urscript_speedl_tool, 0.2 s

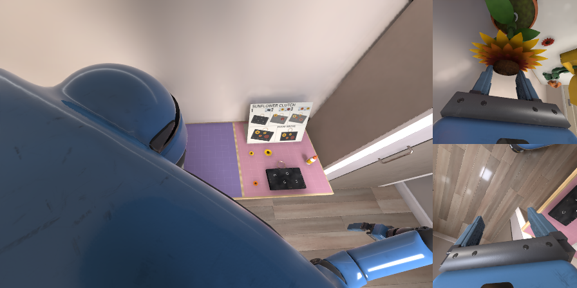R 618 718 -38, 0 100 0, -71 0 71, 94. L -492 705 653, -53 74 41, -61 1 -79, 50. Base. Head 45 60. Camera 954, 0 87 50, 100 0 0

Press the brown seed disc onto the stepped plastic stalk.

speedl(in_tool([0.000, 0.000, 0.000, 0.00, 0.00, 0.00]), a=5) # right
rq_move(0) # right
speedl(in_tool([0.002, 0.000, 0.002, 0.00, 0.00, 0.00]), a=5) # left
rq_move(80) # left
set_base([0.000, 0.000, 0.00])
set_head([0.00, 0.00])
